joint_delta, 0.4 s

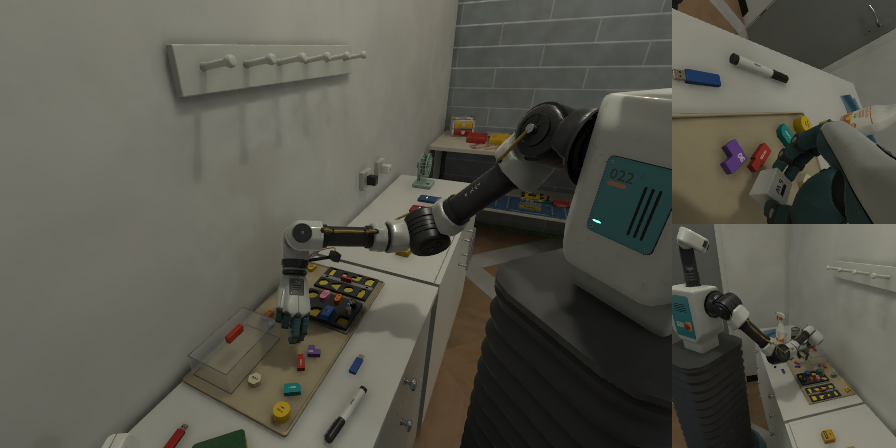R joints 19 33 79 69 -86 -95, 473 -361 888, 26 -2 -97, 8 100 0, 25, tips 15 27 124, 24 68 125, 7 67 125, -10 41 57, -22 41 51. Torso joints 456. Base. Camera 547 267 1487, -26 -86 -45, -95 30 -3

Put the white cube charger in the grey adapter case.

R495506503508503499485t501515496i499494498m500492497r500502499l500500500 B468475534
